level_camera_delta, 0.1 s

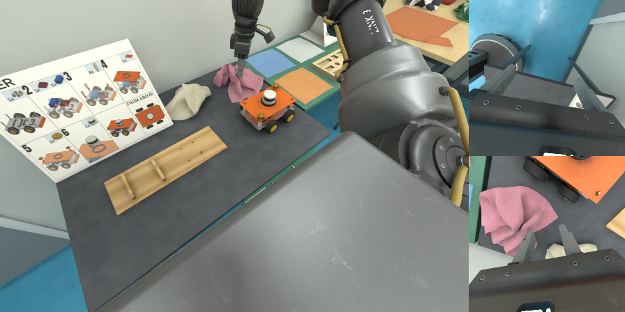R 26 406 651, -6 100 -1, -17 -2 -99, 46. L -558 363 21, 0 100 0, -65 0 76, 110. Base. Head -36 58. Camera 1324, 0 84 54, 100 0 0

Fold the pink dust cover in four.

R493515500500516497497 L500500500 B500500500
